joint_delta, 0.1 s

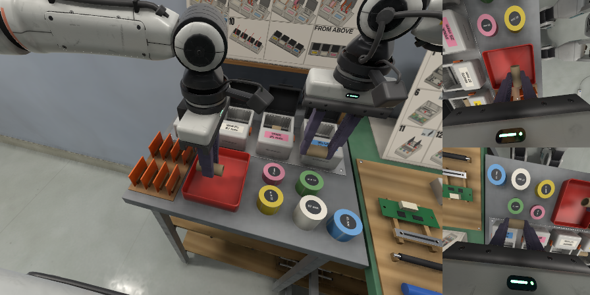R joints 109 30 -103 95 -74 86 -114, 468 -123 97, 0 0 -100, 6 100 0, 40. L joints 105 31 -99 111 101 -85 -15, 398 95 71, 1 0 -100, -100 7 -1, 24. Torso joints 283. Base. Head 12 49. Camera 147 17 427, 65 14 -75, 21 -98 0

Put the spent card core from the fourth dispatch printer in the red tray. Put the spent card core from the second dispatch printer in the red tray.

R500500500500500500500492 L497499499498499502499495 B500500500
